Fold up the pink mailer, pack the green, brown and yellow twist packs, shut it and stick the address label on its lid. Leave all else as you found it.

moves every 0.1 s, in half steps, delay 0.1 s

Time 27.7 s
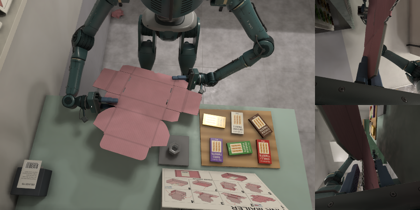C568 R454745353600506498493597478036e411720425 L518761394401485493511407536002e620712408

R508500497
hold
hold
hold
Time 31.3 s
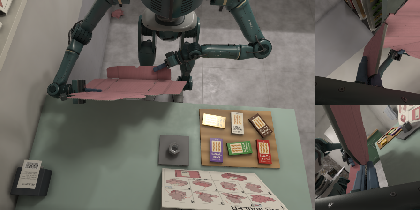C568 R435737364600494494498551414003e407722435 L495745398416553488464429440002e617715408

R524510486488490510500 L490508493562470501500e481512496
R525510491490492510500 L495506487567472502500
R525510491492496512500 L501506482571476503500
R525510491495496512500 L505506477572480504500
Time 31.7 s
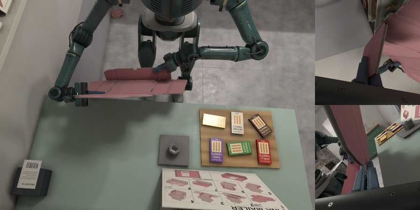C568 R439739362600501501500545411003e409722430 L494746397419558494478460411002e614717407

R525508491498498511500 L507508471575482504500
R524506489500500511500 L509510467578484504500
R524506489500502511500 L511512464581486504500
R521506489500502511500 L511512464579490503500
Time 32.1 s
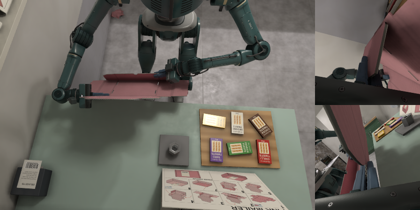C568 R443741360600509502498544410003e409722430 L496748392418555514490512401002e614715404

R518504487502504510500 L510510466574492503500
R516502485503504508500 L509510467565494503500
R518500487499502504500 L510510471551496501500
R518500489493502502500 L510508477533498500500
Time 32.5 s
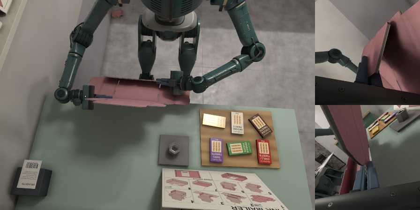C568 R447742357598519500491545411003e409721430 L499750385415540535494558419003e609718404

R519508488484502499500 L511508483504500501500
R519518482477500498500 L508508488479500505500
R519528477470498500500 L508508491458498507500
R519534471465498503500 L510506493442496509500
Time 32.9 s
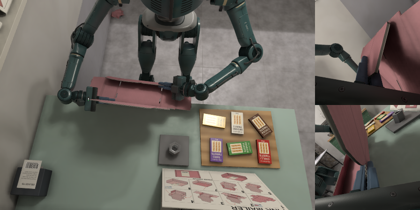C568 R450745355597523497489537408003e410722429 L501751381414536537492561421003e608719405

R520540470463498507500 L511506494435496511500
R521538468465496508500 L512508492435496514500
R526534467471496511500 L515514490443496515500
R527526465478496512500 L518514489452494513517
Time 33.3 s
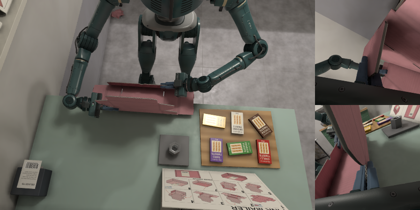C568 R453752349597524494491513401003e416723423 L504753380411543518491521403002e615720411

R520516478488496508500 L512508492472496510500
hold
hold
L501494499500500500500
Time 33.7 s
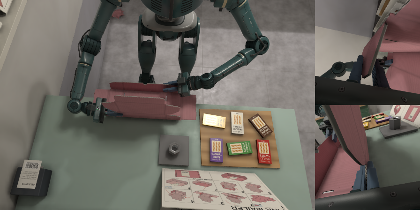C568 R457755344596528494493503400003e419723418 L506755379408540506492498400020e619721417

L519460491497500500500
L539428479492504500480
L550438461470514497500
L549472447447526495500
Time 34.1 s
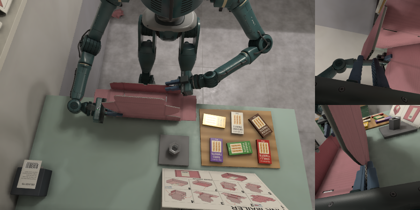C568 R457755344596528494493502400003e419723419 L510747377408540506492495400020e622718416

L547492440436532495500e501484484
L546498436435532497500
L546500436435532494500
L543502436433532493500
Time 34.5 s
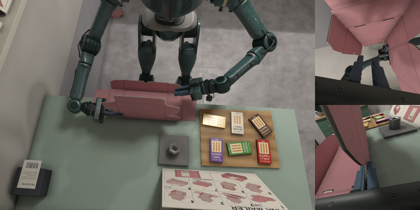C568 R457755344596528494493502400003e419723419 L521743365411545507472456415017e623714414

L541508432432532494500
L537518428433532495500
L531532420433532495500
L517546414436532495500
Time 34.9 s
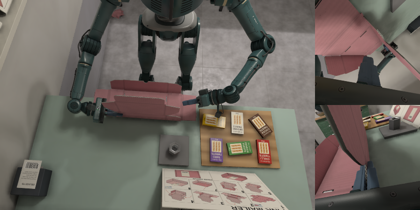C568 R457755344596528494493502400003e419723419 L530745350414551504453425454000e620714410

L489556421446526493500
L458560439460518496500
R499504501499500501500 L432550467477510498500
L427536490
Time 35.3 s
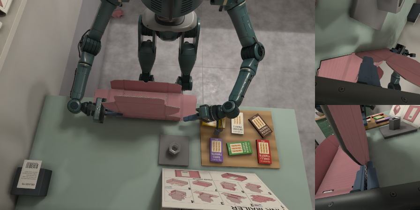C568 R457755344596528494493502400003e419723419 L528756335416554500446416495000e607717402

L450518500
L480506501499498499500
hold
L500500500
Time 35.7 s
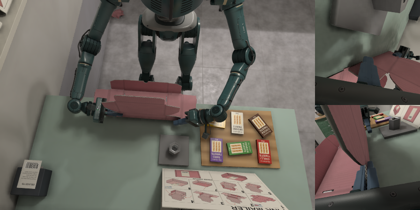C568 R457755344596528493493502400003e419723419 L518760333416554499446416499000e599720399

L502500504
R499506501 L510504528490494499500e545506528
R499508501 L515506555479486497500
R499510501 L501506569472480495500
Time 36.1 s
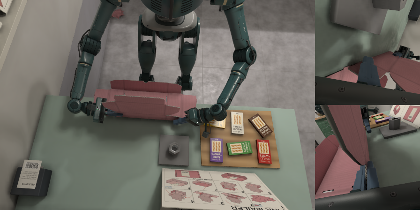C568 R457755344596528493493502400003e419723419 L519760335416555496445416501000e603720402

L476498567470480491500
R499510499 L450496557471490478500
L434496542472500466500
L426498515474502457500
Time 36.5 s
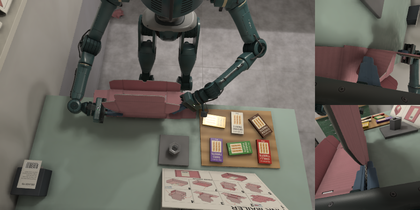C568 R457755344596528494494502400003e420723418 L515761349424559474437423511000e614721411

L426502491477500454500
L432502461474494460500
L449494449474492473500
L484458485493496493500
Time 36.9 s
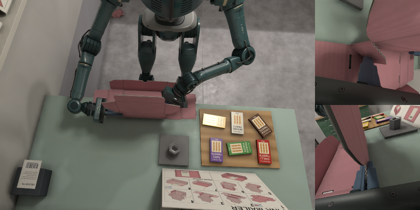C568 R457755344596528494493502400003e420723418 L500761348444573461417449523000e598724403

L522418532516500509500
L548412569529502519500
L556432590535504521500
L560460605538504524500
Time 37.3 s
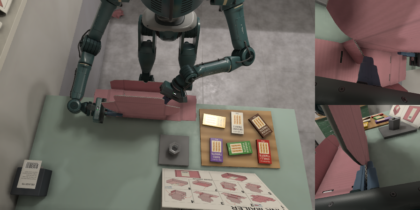C568 R457755344596528493493502400003e419723419 L502747352443574464418446519000e601721402

L565478612539504525500
L566492616539504525500e601476580
L562506610536504523500
L544548582526504516500
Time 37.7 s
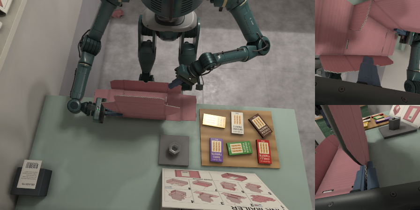C568 R457755344596528493493502400003e419723418 L515741376429569485430429504000e621718415

L524588547516502509500
L508604518
L501594499
L510548471
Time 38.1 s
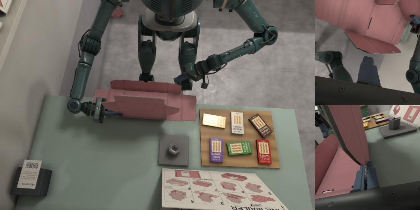C568 R457755344596528493493502400003e420722418 L521756388424564494436423495000e628718428

L521500445500500497500
L509476432500500492500
L485472434501500487500
L458474445501504487500
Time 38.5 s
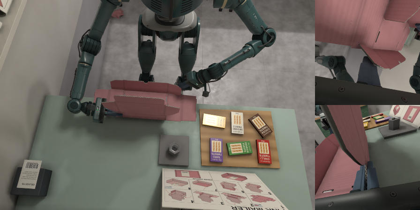C568 R457755344596528493492502400003e420722419 L523760379425566494434425495000e626719424

L442480460501508487500
L433490481499514486500
L429496500499516483500
L433506522501518482500
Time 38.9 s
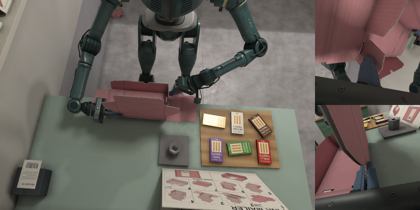C568 R457755344596527493492502400003e420722419 L513756370432573499427432499000e613721410

L446506534499516483500
L481468515500510489500
L519426485
L561432475499494507500
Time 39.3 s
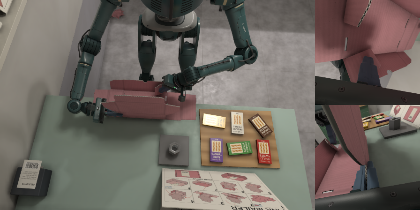C568 R457755344596528494493502400003e420722418 L503754374441581506420441508000e602721402

L591466484499490516500e594476543
L609498497499486521500e612480577
L612514503499484521500
L613524507498484523500
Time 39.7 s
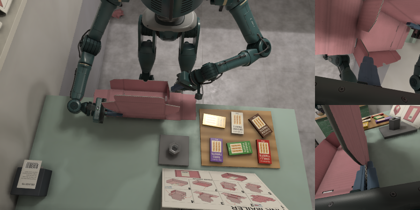C568 R457755344596528494493502400003e420722418 L520745371434575501425434503000e619715409

L612526506498484523500
L608536502499484524500
L599548496499484524500
L579572491498482526500
